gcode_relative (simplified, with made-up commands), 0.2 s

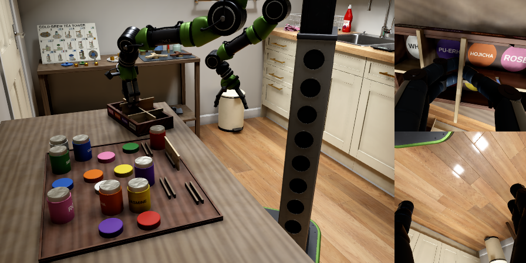R 246 -268 771, -2 -16 -99, 100 -1 -2, 126, tips 0 -75 146, 12 74 147, -12 74 147. L 505 207 899, -11 8 -99, 81 -57 -14, 0, tips 0 9 144, 12 -7 146, -12 -7 146. Base. Camera -155 1281 1308, 32 -86 -39, -94 -35 0

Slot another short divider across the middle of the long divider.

T2 G91 G1 X0.1 Y-0.9 Z-11.1
